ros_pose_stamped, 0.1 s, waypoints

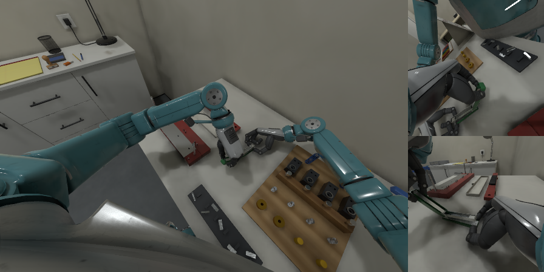R 516 -62 -2, -58 40 -71, 57 82 0, 8, tips 18 30 106, 18 63 108, 6 44 63. L 396 20 66, 0 0 -100, 57 82 0, 4, tips 17 -33 124, 16 -60 125, 7 -45 63. Base. Camera 173 24 487, 56 20 -80, 33 -94 0
right_pose: {position: {x: 0.5157, y: -0.0624, z: -0.0022}, orientation: {x: -0.274, y: -0.883, z: -0.115, w: 0.364}}
right_gripper: {position: 0.0084}
right_thumb: {thumb_x: 0.0184, thumb_y: 0.0301, thumb_z: 0.1065}
right_index: {index_x: 0.0182, index_y: 0.0626, index_z: 0.1080}
right_middle: {middle_x: 0.0063, middle_y: 0.0444, middle_z: 0.0633}
left_pose: {position: {x: 0.3963, y: 0.0201, z: 0.0663}, orientation: {x: -0.301, y: -0.954, z: 0.001, w: 0.002}}
left_gripper: {position: 0.0039}
left_thumb: {thumb_x: 0.0169, thumb_y: -0.0335, thumb_z: 0.1238}
left_index: {index_x: 0.0162, index_y: -0.0599, index_z: 0.1252}
left_middle: {middle_x: 0.0067, middle_y: -0.0449, middle_z: 0.0627}
base: {forward: 0.0000, left: 0.0000, turn_left: 0.000}

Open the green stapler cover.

right_pose: {position: {x: 0.5155, y: -0.0633, z: -0.0039}, orientation: {x: -0.274, y: -0.883, z: -0.115, w: 0.364}}
right_gripper: {position: 0.0000}
right_thumb: {thumb_x: 0.0189, thumb_y: 0.0386, thumb_z: 0.1021}
right_index: {index_x: 0.0200, index_y: 0.0523, index_z: 0.1026}
right_middle: {middle_x: 0.0063, middle_y: 0.0444, middle_z: 0.0632}
left_pose: {position: {x: 0.3871, y: 0.0276, z: 0.0349}, orientation: {x: -0.304, y: -0.953, z: 0.001, w: 0.003}}
left_gripper: {position: 0.0000}
left_thumb: {thumb_x: 0.0187, thumb_y: -0.0506, thumb_z: 0.1177}
left_index: {index_x: 0.0184, index_y: -0.0428, index_z: 0.1184}
left_middle: {middle_x: 0.0066, middle_y: -0.0449, middle_z: 0.0635}
base: {forward: -0.0002, left: -0.0002, turn_left: -0.001}
